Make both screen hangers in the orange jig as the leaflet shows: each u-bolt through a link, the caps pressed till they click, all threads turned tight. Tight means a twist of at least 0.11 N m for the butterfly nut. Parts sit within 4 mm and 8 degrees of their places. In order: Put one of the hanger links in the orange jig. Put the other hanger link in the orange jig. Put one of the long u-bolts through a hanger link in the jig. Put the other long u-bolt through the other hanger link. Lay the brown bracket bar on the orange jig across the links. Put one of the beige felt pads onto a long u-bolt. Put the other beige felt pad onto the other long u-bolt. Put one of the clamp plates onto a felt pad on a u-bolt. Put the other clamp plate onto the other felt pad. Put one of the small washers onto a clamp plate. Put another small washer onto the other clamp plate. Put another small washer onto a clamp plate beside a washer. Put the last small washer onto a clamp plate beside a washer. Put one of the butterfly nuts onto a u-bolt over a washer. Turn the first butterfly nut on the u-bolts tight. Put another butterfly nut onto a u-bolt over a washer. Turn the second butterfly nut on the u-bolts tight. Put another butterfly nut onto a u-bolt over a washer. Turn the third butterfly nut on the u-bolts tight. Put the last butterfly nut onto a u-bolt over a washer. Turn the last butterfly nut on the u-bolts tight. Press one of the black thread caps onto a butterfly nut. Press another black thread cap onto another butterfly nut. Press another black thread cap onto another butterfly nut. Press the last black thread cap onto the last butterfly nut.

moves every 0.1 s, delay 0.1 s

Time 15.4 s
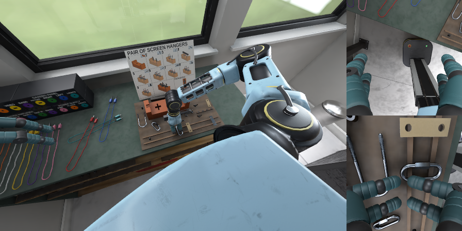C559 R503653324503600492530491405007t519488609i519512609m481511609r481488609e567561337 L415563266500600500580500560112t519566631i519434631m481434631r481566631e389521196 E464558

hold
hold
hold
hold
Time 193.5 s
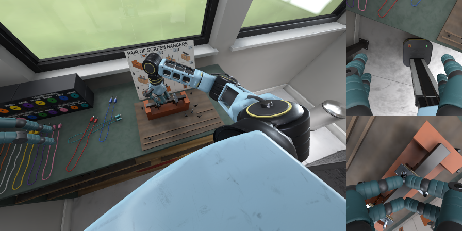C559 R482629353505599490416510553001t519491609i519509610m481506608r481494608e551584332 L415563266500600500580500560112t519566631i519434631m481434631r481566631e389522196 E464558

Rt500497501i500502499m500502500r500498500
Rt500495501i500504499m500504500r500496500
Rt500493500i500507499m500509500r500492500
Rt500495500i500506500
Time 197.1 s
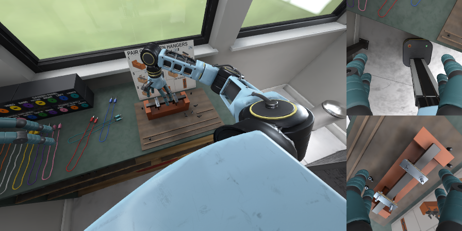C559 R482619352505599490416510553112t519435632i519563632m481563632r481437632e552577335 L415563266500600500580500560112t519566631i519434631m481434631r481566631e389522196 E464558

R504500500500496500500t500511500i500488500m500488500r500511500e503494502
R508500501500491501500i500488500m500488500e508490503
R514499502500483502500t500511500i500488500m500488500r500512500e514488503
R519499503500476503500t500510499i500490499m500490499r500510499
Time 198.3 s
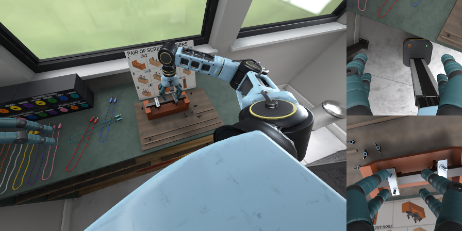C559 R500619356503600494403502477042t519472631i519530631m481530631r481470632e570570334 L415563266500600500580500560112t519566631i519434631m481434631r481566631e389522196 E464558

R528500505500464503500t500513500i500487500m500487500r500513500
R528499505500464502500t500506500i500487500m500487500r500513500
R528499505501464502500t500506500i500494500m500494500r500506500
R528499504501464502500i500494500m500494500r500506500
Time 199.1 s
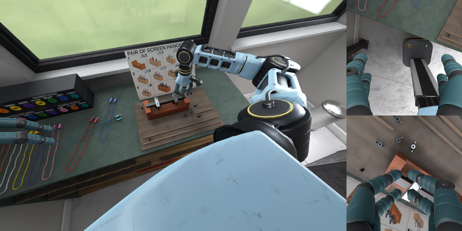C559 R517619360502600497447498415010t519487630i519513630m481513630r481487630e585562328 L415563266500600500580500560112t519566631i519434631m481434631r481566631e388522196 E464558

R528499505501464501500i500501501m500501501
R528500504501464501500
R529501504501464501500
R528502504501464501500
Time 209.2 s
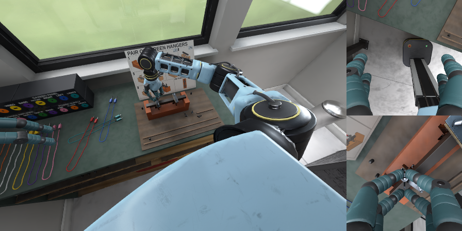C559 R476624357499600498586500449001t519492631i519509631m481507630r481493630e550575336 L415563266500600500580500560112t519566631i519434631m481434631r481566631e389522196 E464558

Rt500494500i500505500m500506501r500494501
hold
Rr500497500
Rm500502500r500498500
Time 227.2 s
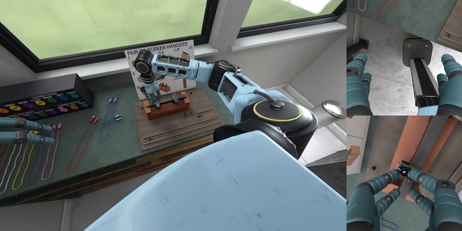C559 R473625354500600500566500425013t518485631i519515631m481515631r481485631e548573337 L415563266500600500580500560112t519566631i519434631m481434631r481566631e389522196 E464558

R497499506500550501500
R497499510500571500500e493504498
R499500511500579500500e492504498
R501500512500582500500e494504498
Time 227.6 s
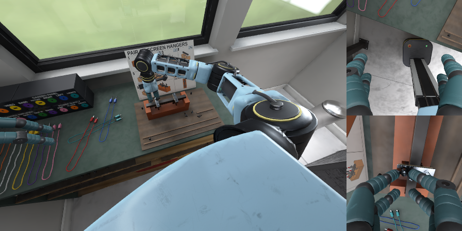C559 R472625357500600500522500402014t518485632i519515631m481515631r481485631e546574336 L415563266500600500580500560112t519566631i519434631m481434631r481566631e389521196 E464558

R504500512500583500500t500500499
R507500511500584500500
R509500509500584500500
R511500507500584500500
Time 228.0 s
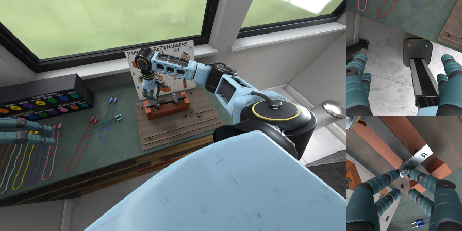C559 R473625360500600500438500421014t518485631i519515631m481515631r481485631e546577336 L415563266500600500580500559112t519566631i519434631m481434631r481566631e389522196 E464558

R512499505500584500500
R514499502500584500500t501500500
R514499499501584500500
R513499496501583500500
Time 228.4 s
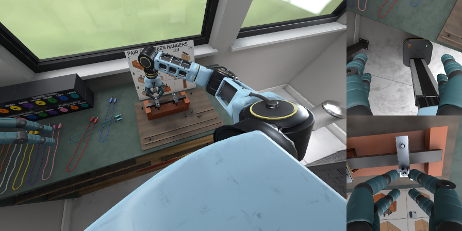C559 R476625362500600499401500488015t518485631i519515631m481515631r481485631e547579334 L415563266500600500580500560112t519566631i519434631m481434631r481566631e389522196 E464558

R512500493500583500500i500499499e508511494
R511500491500584500500
R509500490500580500500t500501500
R506498492500559500500
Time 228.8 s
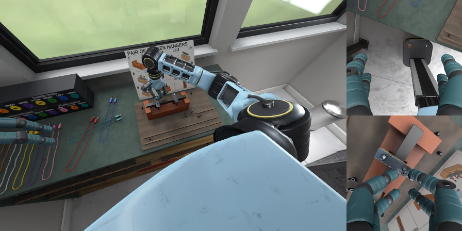C559 R480625360500600500437500577015t519484631i519515631m481515631r481485631e551584332 L415563266500600500580500560112t519566631i519434631m481434631r481566631e389522196 E464558

R503497495500531500500i500499500
R500495501500490500500
R497493505500456500500
R494491508500433500500
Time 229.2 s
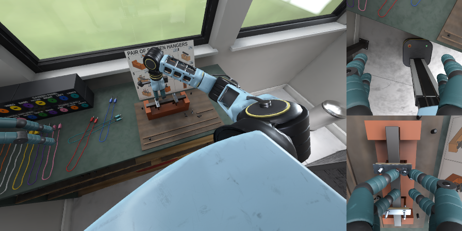C559 R481624359500600500461500592014t519485631i519515631m481515631r481485631e551584332 L415563266500600500580500560112t519566631i519434631m481434631r481566631e389522196 E464558

R492492508500422500500
R490492506500418500500i500501500
R489493504500417500500
R488495501500417500500
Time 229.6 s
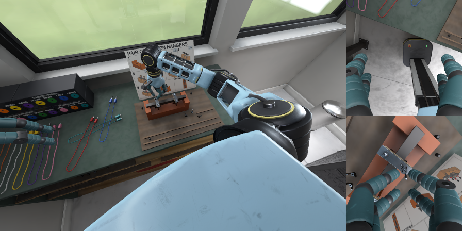C559 R478622362500600500406500535013t519485631i519515631m481515631r481485631e548580334 L415563266500600500580500559112t519566631i519434631m481434631r481566631e389522196 E464558

R488497498500417500500
R488498495500416500500
R489499492500416500500
R491499490500416500500
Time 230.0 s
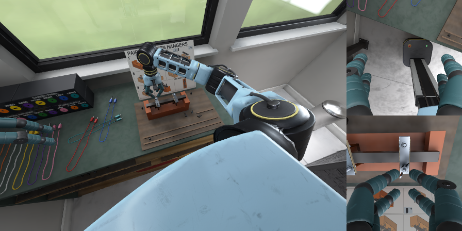C559 R474621361500600500414500449014t519485631i519515631m481515631r481485631e546576336 L415563266500600500580500559112t519566631i519434631m481434631r481566631e389522196 E464558

R494500488500416500500e498490504
R497500487500417500500e501490504
R499502487500417500500
R502508486500417500500
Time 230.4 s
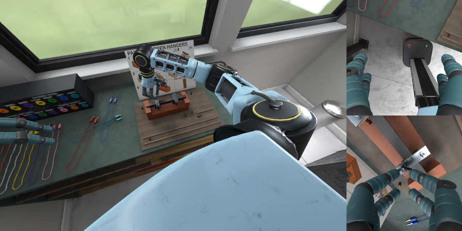C559 R472621359500600500475500403014t519485631i519515631m481515631r481485631e545574337 L415563266500600500580500559112t519566631i519434631m481434631r481566631e389522196 E464558

R504513487500420500500
R504512490499441500500
R503507494499465500500
R502503498
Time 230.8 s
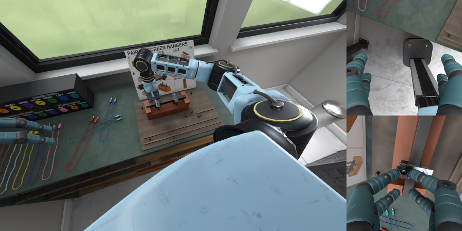C559 R473625354500600500559500419014t519485631i519515631m481515631r481485631e547573337 L415563266500600500580500560112t519566631i519434631m481434631r481566631e389522196 E464558

hold
hold
hold
R499499503501525500500
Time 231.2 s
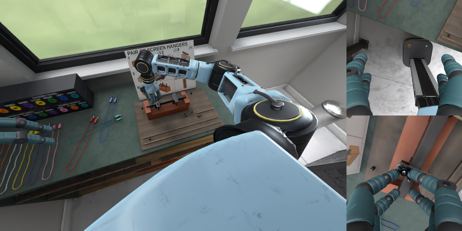C559 R473625354500600500565499424014t519485631i519516631m481515631r481485631e548573337 L415563266500600500580500560112t519566631i519434631m481434631r481566631e389522196 E464558

R497499507501550500500
R497499510500571500500
R498499511500579501500
R501500511500582501500
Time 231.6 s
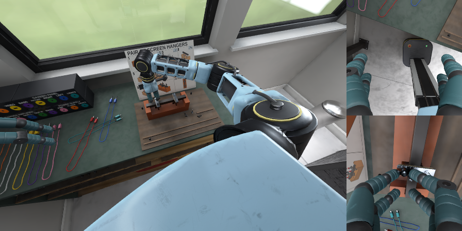C559 R472625357500600500522500402014t519485631i519516631m481515631r481485631e546575336 L415563266500600500580500560112t519566631i519434631m481434631r481566631e389522196 E464558

R504500512501583500500i500499500e498505498
R507500511500584500500t499500500
R509499509500584500500
R511499507500584500500
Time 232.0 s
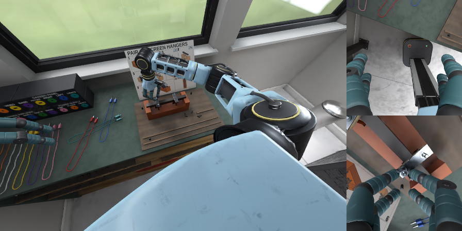C559 R473625360500600500438500422015t518485631i519516631m481515631r481485631e546577336 L415563266500600500580500560112t519566631i519434631m481434631r481566631e389522196 E464558

R512499505500584500500
R514500502500583500500
R514500499500583500500
R514500496500583500500t501500500i500498500
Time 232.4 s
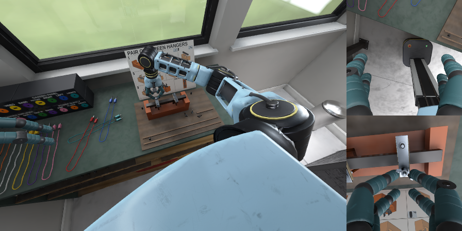C559 R477625362500600500400500499015t518485631i519516631m481515631r481485631e548580334 L415563266500600500580500560112t519566631i519434631m481434631r481566631e389522196 E464558

R513500493500584500500
R511500491500584500500e506512493
R509499490500580500500
R506497492500559500500t500501500
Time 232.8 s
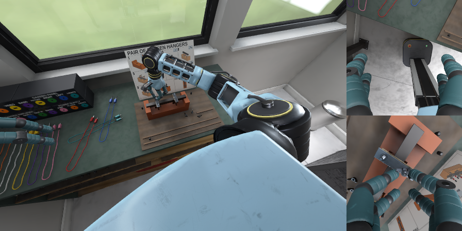C559 R480625361500600500428500570014t519484631i519515631m481515631r481485631e550583332 L415563266500600500580500560112t519566631i519434631m481434631r481566631e389522196 E464558

R503495495500531500500
R500493501500490500500
R497492505500456500500i500499500
R494491508500433500500
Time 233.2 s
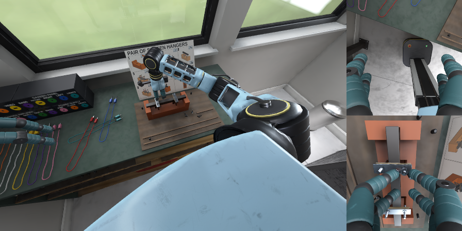C559 R481624359500600500466500594014t519485631i519515631m481515631r481485631e551585331 L415563266500600500580500560112t519566631i519434631m481434631r481566631e389522196 E464558

R492492508500422500500i500501500
R490492506500419500500i500501500
R488493504500417500500
R487495501500417500500
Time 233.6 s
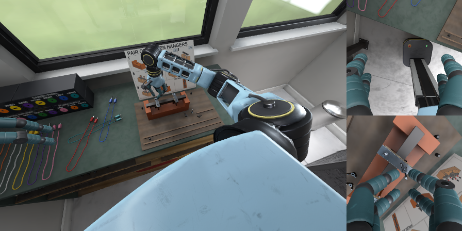C559 R478621362500600500407500536014t519485631i519515631m481515631r481485631e548579334 L415563266500600500580500560112t519566631i519434631m481434631r481566631e389522196 E464558

R487497498500416500500
R489498495501416500500
R490499492500416500500
R492499490500416500500
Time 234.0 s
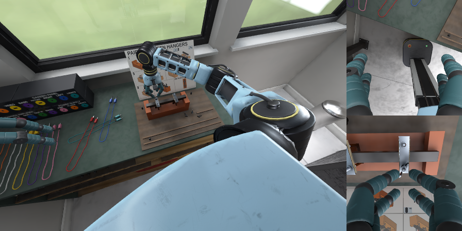C559 R475621362500600500409500459014t519485631i519515631m481515631r481485631e546577335 L415563266500600500580500559112t519566631i519434631m481434631r481566631e389522196 E464558

R493500488500417500500
R496500487500417500500e501490504
R499502486500417500500
R502508487500416500500
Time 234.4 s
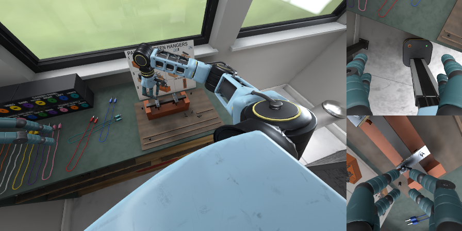C559 R472621358500600500485500401014t519485631i519515631m481515631r481485631e546573337 L415563266500600500580500560112t519566631i519434631m481434631r481566631e389522196 E464558

R505513487500420500500
R505512491499441500500
R504508494500465500500
hold
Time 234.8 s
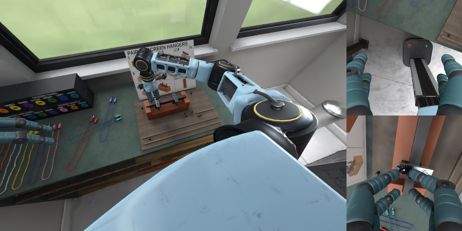C559 R473624355500600500555500416014t519485631i519515631m481515631r481485631e547573337 L415563266500600500580500560112t519566631i519434631m481434631r481566631e389522196 E464558

hold
hold
hold
R498499503500525500500t500501500i500498500m500499500r500501500
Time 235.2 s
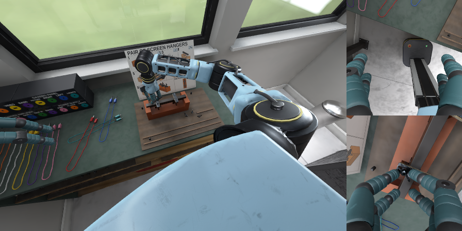C559 R473625354500600500565500424014t519485631i519515631m481515631r481485631e548573337 L415563266500600500580500560112t519566631i519434631m481434631r481566631e389522196 E464558

R497499507500550500500t500505498i500493497m500494498r500506498
R497499510500571500500t500501500i500499500m500499500r500501500
R498499512500580501500t500505499i500493498m500493498r500506498
R501499512500582501500t500507498i500489496m500491497r500509497
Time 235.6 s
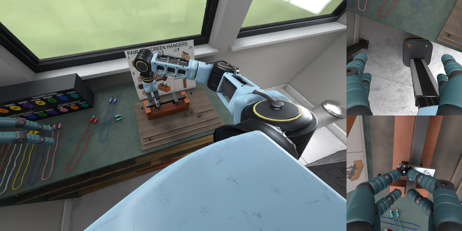C559 R472624357500600500522500402010t518487631i519513631m481512630r481488630e546575336 L415563266500600500580500560112t519566631i519434631m481434631r481566631e389522196 E464558

R504500512500583500500t500507497
R507499510500583500500t500505498i500492497m500495498r500505498e499505498
R509500509500584500500t500502499i500497499m500499500r500501500
R511500507500584500500t500501500i500499500m500501501r500499501
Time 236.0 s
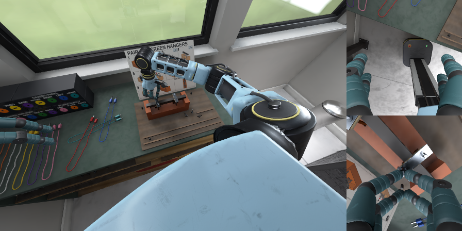C559 R473624360500600500438500421001t518491630i519508629m481507629r481493628e546577336 L415563266500600500580500559112t519566631i519434631m481434631r481566631e389521196 E464558

R513500505500584500500t500500501i500500501m500502501r500498501
R514500502500584500500i500501501m500502501r500498501
R514500499500584500500t501500501m500502501r500498501
R513500496500584500500m500502501r500498501
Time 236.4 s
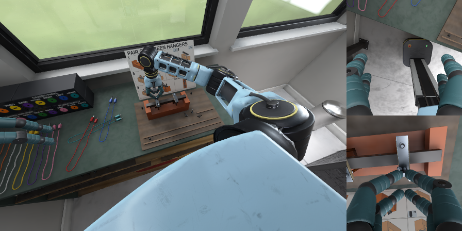C559 R477624362500600500400500499003t518490631i519509630m481508630r481492630e548580334 L415563266500600500580500560112t519566631i519434631m481434631r481566631e389522196 E464558

R512500493500584500500
R511500491500583500500
R509500490500579500500e505512492
R506499492500559500500
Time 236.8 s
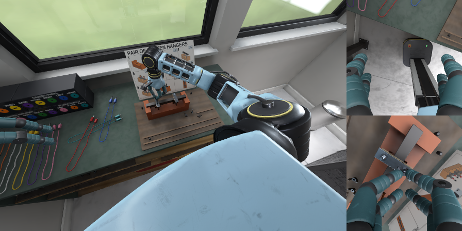C559 R480624360500600500437500577003t519490631i519510631m481510630r481490630e550584331 L415563266500600500580500560112t519566631i519434631m481434631r481566631e389521196 E464558

R503498495500531500500
R500496501500491500500
R497493505500456500500
R494491508501433500500t500499499i500501500m500502500r500499500
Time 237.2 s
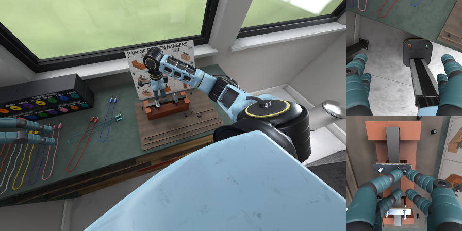C559 R481624359500600500466500594004t519490631i519510631m481510630r481490630e551585331 L415563266500600500580500560112t519566631i519434631m481434631r481566631e389522196 E464558

R492491508501422500500t500497500i500503501m500504501r500496501
R490492506501418500500t500495500i500505501m500505501r500495501
R489493504500417500500
R488495501500416500500i500503500
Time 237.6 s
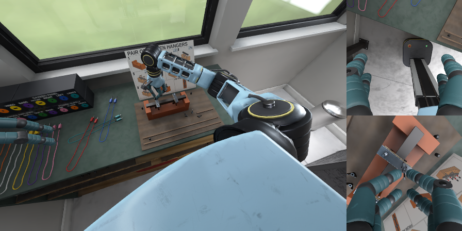C559 R478622362500600500407500536010t519487631i519513631m481513631r481487631e548580334 L415563266500600500580500560112t519566631i519434631m481434631r481566631e389522196 E464558

R488497498500417500500
R488499495500416500500
R489499492500416500500
R491499490500416500500
